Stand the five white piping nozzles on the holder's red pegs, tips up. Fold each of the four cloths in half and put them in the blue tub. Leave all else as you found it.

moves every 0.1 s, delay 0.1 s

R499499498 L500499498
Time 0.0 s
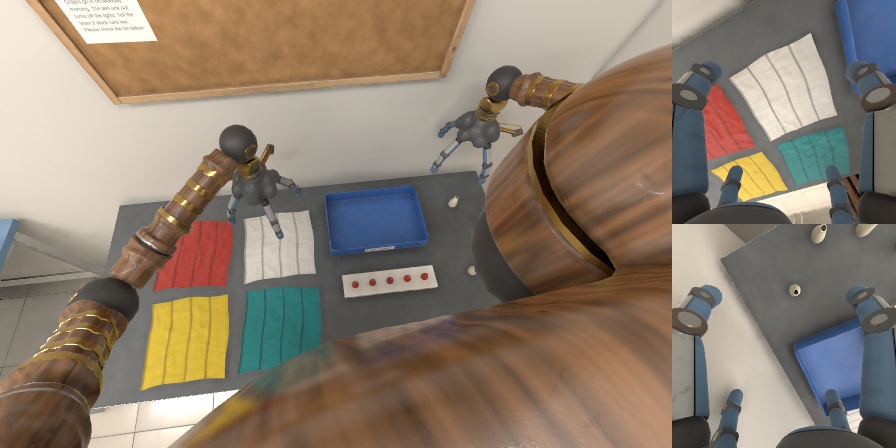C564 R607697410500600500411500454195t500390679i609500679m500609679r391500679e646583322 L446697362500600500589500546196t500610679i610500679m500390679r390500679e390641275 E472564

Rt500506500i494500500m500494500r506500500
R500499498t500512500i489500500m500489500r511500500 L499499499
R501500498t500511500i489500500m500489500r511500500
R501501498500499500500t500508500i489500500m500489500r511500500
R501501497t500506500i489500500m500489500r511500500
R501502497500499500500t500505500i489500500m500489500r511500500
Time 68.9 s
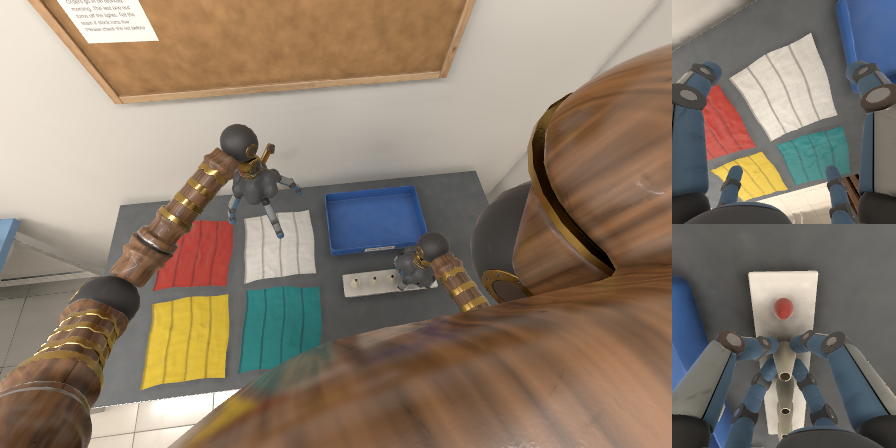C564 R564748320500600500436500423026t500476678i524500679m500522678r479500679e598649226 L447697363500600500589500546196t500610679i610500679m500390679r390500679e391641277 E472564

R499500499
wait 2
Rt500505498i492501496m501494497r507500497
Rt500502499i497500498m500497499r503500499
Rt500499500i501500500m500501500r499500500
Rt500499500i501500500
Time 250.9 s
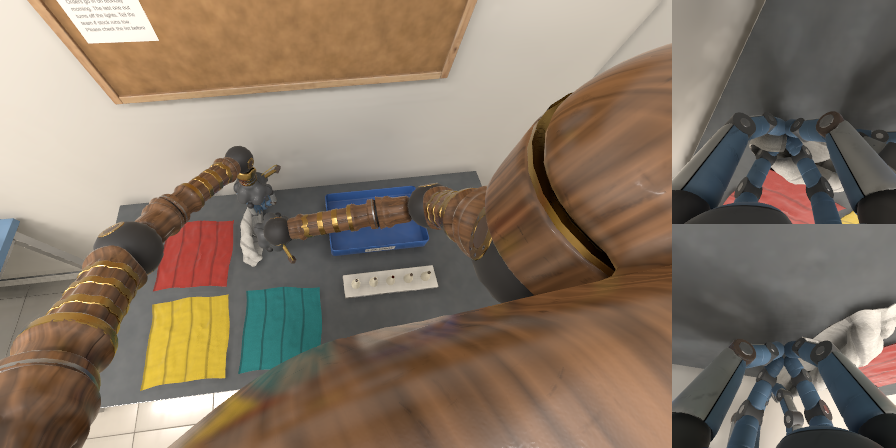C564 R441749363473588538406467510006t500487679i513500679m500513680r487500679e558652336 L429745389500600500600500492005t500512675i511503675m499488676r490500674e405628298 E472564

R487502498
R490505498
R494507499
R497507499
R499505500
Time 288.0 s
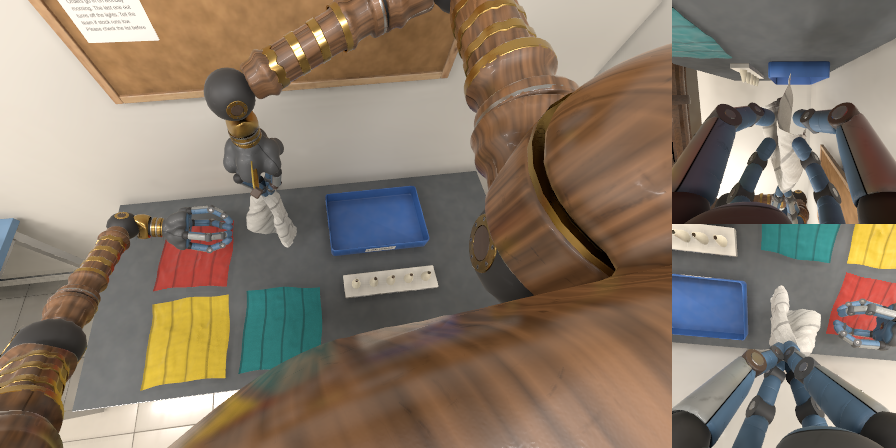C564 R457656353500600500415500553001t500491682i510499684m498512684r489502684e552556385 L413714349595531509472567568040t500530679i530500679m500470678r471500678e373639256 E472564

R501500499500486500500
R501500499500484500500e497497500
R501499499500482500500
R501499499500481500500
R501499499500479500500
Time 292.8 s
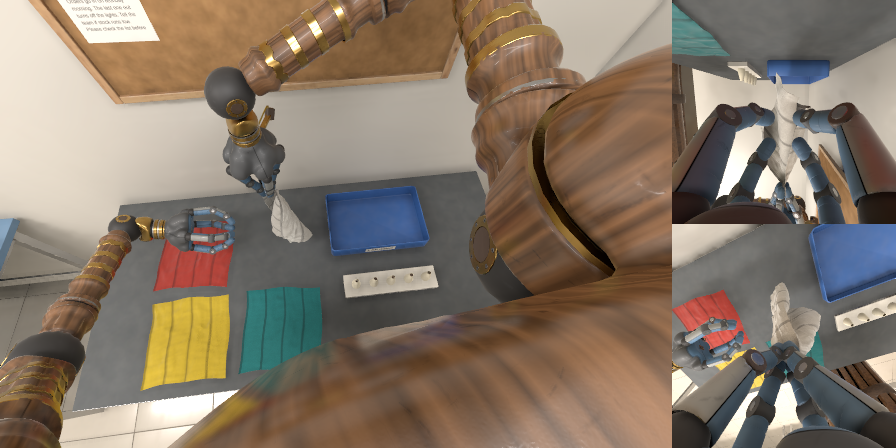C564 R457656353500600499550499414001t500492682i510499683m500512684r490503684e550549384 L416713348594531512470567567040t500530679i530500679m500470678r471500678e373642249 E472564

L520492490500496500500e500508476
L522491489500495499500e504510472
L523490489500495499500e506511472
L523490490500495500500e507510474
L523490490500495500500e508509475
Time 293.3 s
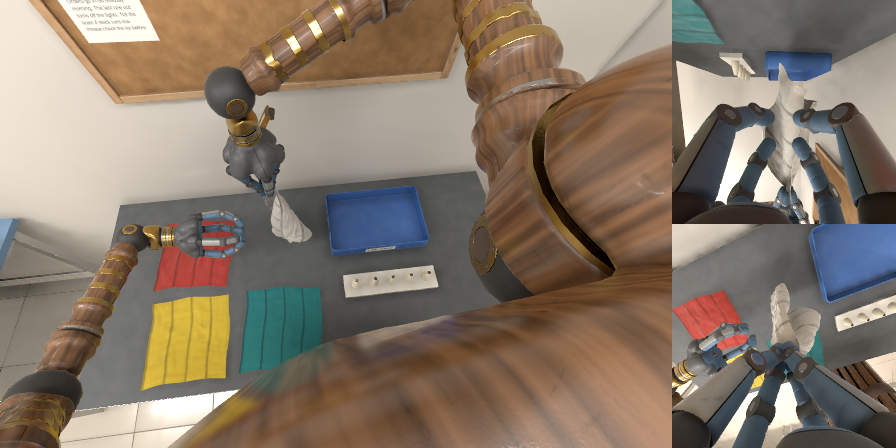C564 R457656353500600499550499414001t500492682i510499683m500512684r490503684e550549384 L427708344593531520464568565040t500530679i530500679m500470678r471500678e374647233 E472564

L523490489501495500500e509508476
L523491489500495500500e509508476
R501499499 L522491490500495500500e509507478
L523490490500495499500e509507479
L523490490500495499500e508505480
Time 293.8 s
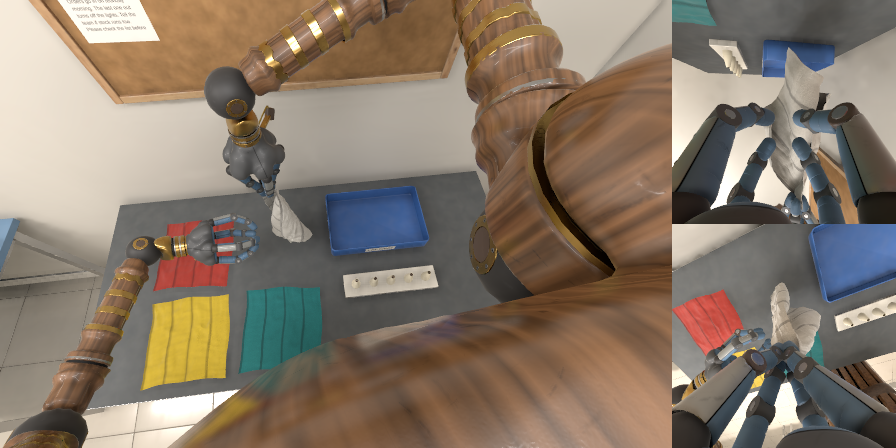C564 R457656353500600499550499414001t500492682i510499683m500512684r490503684e549549384 L439704339590531529457567561040t500530679i530500679m500470678r471500678e378652218 E472564

L521491490500496500500
L518492491500496500500
L515494493500497500500
L512495495500498500500
L508497496500498500500
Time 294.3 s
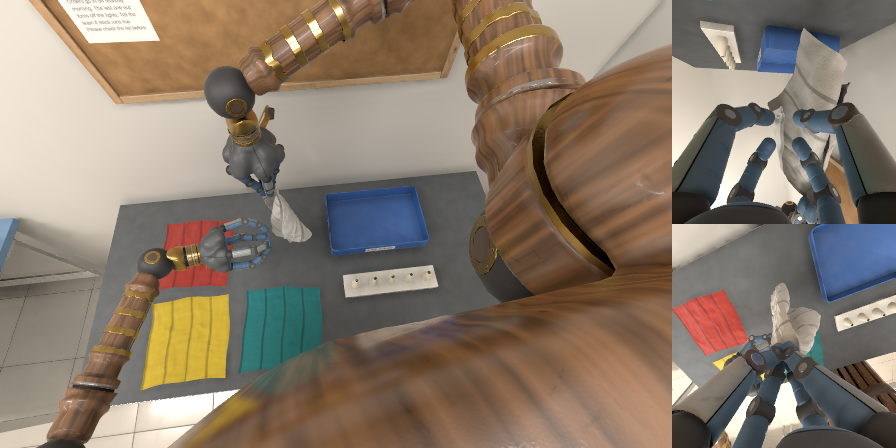C564 R457656354500600499550499414001t500492682i510499683m500512684r490503684e549549385 L449699335588531536453567557040t500530679i530500679m500470678r471500678e382654207 E472564

L506497497
hold
hold
hold
L503500500
L506502501
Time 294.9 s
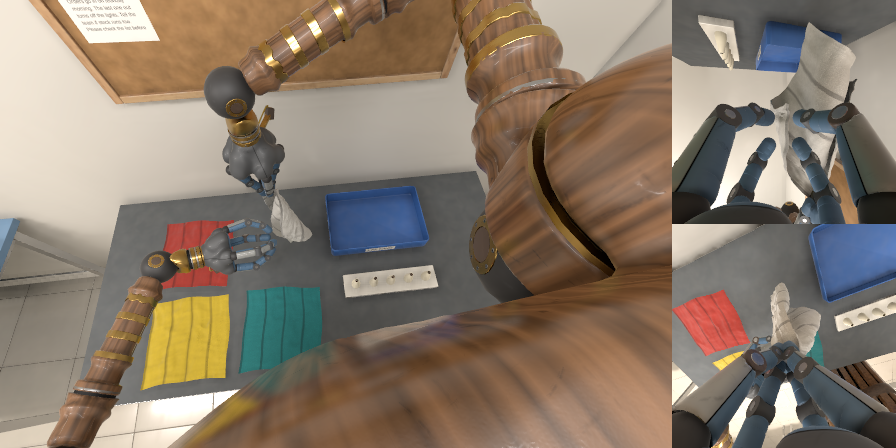C564 R457656353500600499550499414001t500492682i510499683m500512684r490503684e549549385 L451698334587531538452567556040t500530679i530500679m500470678r471500678e382654205 E472564

L510503503
L513504505
L514505506
L514506506
L514506505
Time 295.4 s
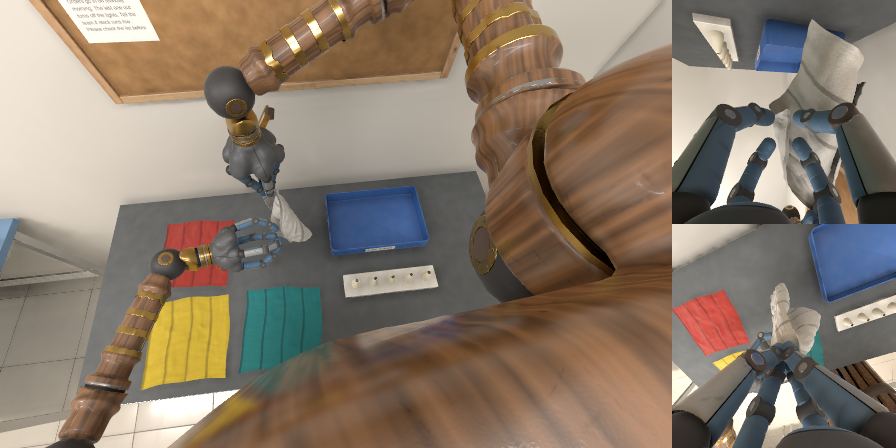C564 R457656353500600499550499414001t500492682i510499683m500512684r490503684e549549385 L456700336587531538452567556040t500530679i530500679m500470678r471500678e385656208 E472564

L514505505
L510503503
L506502502
hold
L502500499
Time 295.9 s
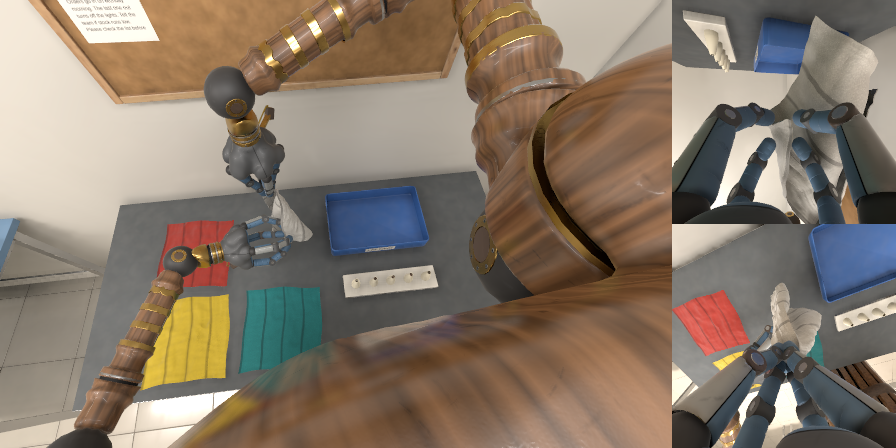C564 R457656353500600499550499414001t500492682i510499683m500512684r490503684e549549384 L462703339587531538452567556040t500530679i530500679m500470678r471500678e388658211 E472564

L501499499
hold
hold
hold
hold
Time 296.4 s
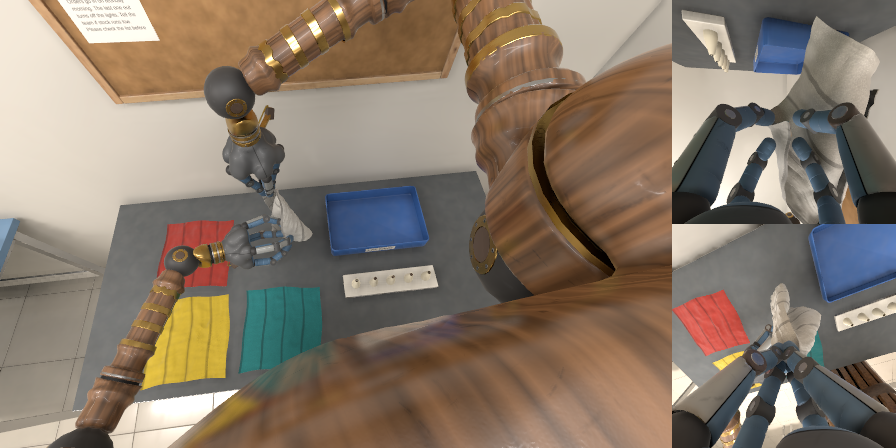C564 R457656353500600499550499414001t500492682i510499683m500512684r490503684e549549384 L462703339587531538452567556040t500530679i530500679m500470678r471500678e388658211 E472564

hold
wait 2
Li499500500
Lt500496500i495500500m500504500r504500500
hold
Lt500496500i495500500m500504500
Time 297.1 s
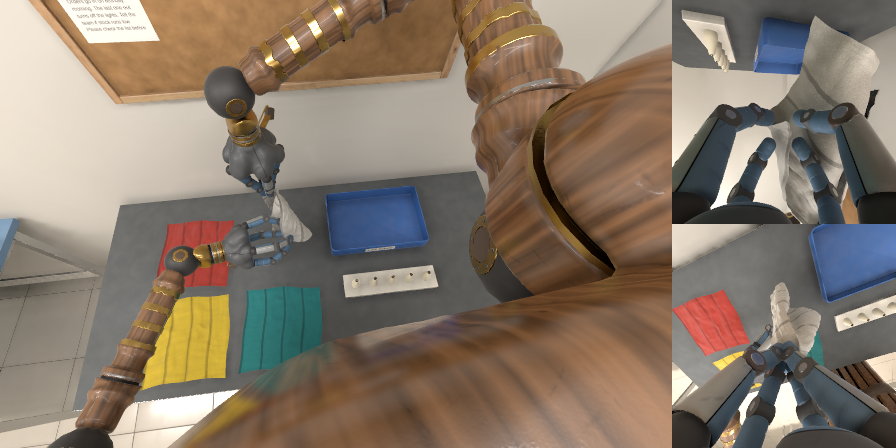C564 R457656353500600499550499414001t500492682i510499683m500512684r490503684e549549384 L462703339587531538452567556039t500529679i529500679m500471679r471500678e388658211 E472564

Lt500496500i495500500m500504500r504500500
Lt500496500i495500500m500504500r504500500
Lt500496500i495500499m500504500
Lt500496500i494500499m500505500r504500500
Lt500496500i495500500m500505500r504500500
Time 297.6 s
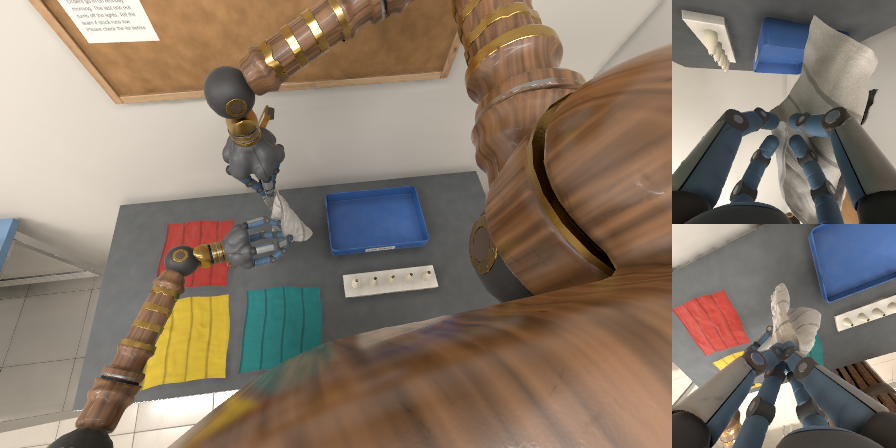C564 R457656353500600499550499414001t500492682i510499683m500512684r490503684e549549384 L462703339587531538452567556026t500522679i521500679m500477679r477500678e388658211 E472564

Lt500496500i496500500m500505500r504500500
Lt500495500i496500500m500505500r504500500
Lt500495500i495500500m500505500r504500500
Lt500495500i495500500m500505500r505500500
Lt500495500i495500500m500505500r505500500
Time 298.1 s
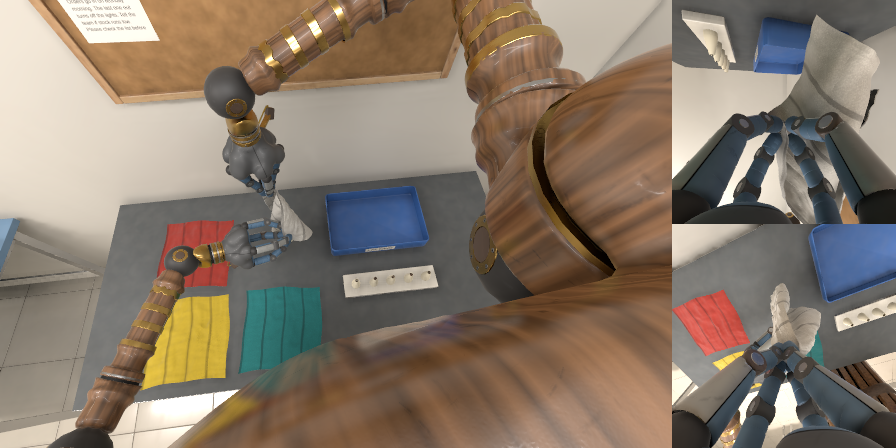C564 R457656353500600499550499414001t500492682i510499683m500512684r490503684e549549384 L462703339587531538452567556012t500515679i515500679m500484679r483500679e388658211 E472564

Lt500495500i494500500m500506500r505500500
Lt500494499i493501499m500506499r505499500
Lt500493499i491501500m500507499r506499499
Lt500492499i493501500m500509501r508499499
Li496502497m499510500r509499500
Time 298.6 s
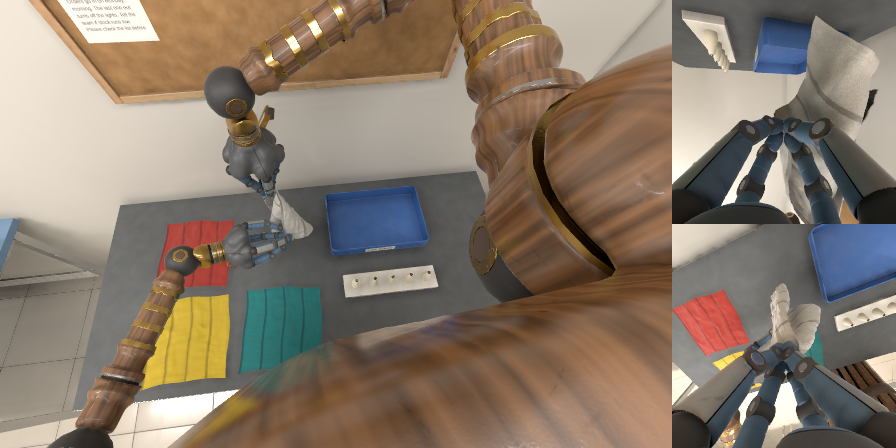C564 R457656353500600499550499414001t500492682i510499683m500512684r490503684e549549384 L462703339587531538452567556005t500512681i512498682m501487681r487501681e388658211 E472564

Lt500496497m499511497r511499499
Lt500492496i490502496r512499497
Lt500484492i476502490m499524488r520499487
Lt500476486i465502481m499535479r530499477
Lt500472482i460502474m499541473r536499471
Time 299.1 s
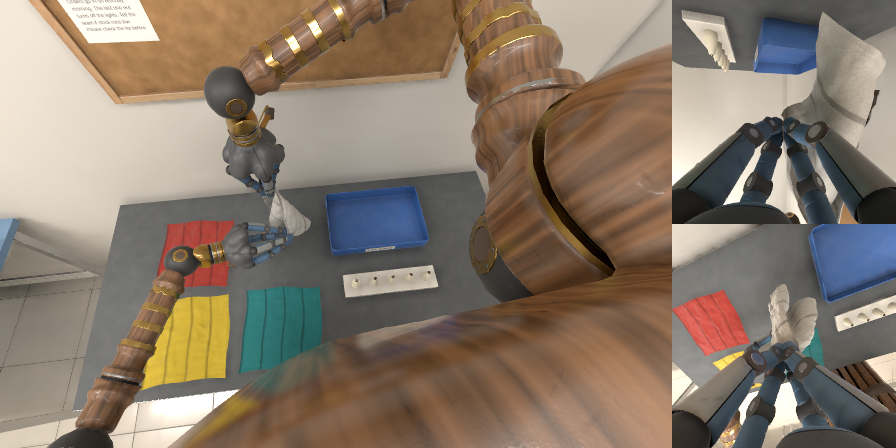C564 R457656353500600499550499414001t500492682i510499683m500512684r490503684e549549384 L462703339587531538452567556003t500510682i512498683m501488684r489501684e388658211 E472564

Lt500472483r536499473
hold
hold
Lm500542473
hold
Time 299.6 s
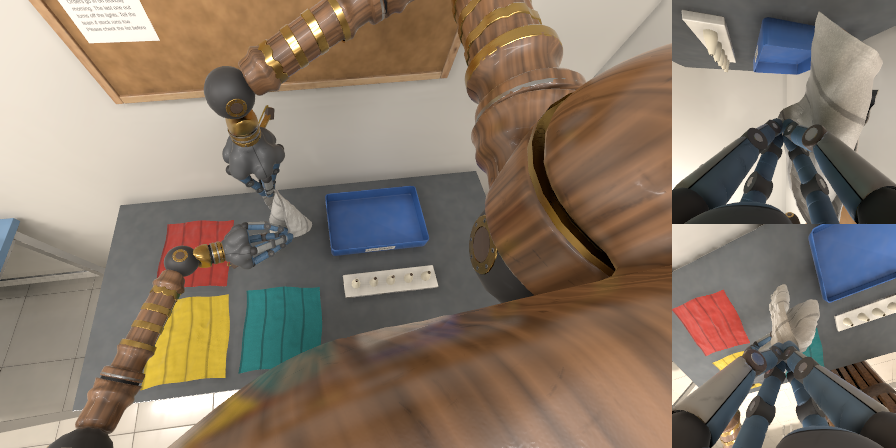C564 R457656353500600499550499414001t500492682i510499683m500512684r490503684e549549385 L462703339587531538452567556000t500508681i510498683m500488684r490499681e388658211 E472564

hold
hold
hold
hold
hold
